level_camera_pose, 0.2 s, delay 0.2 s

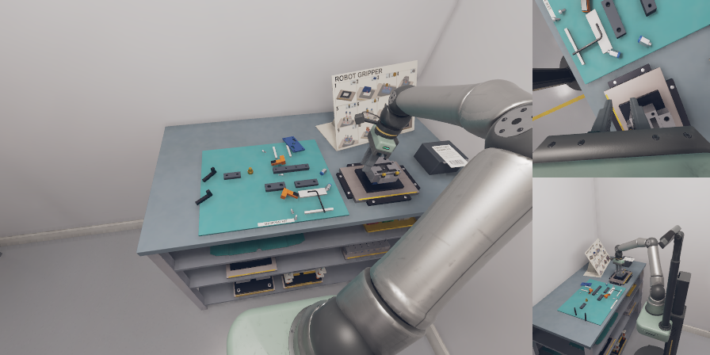R 328 532 523, -17 98 -10, 19 13 97, 28. Base. Head -9 49. Camera 660, 0 75 66, 100 0 0
R582633381483598490519513597028 B500500500 E500500

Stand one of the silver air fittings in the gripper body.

R568635381475596486463504593028 E499500
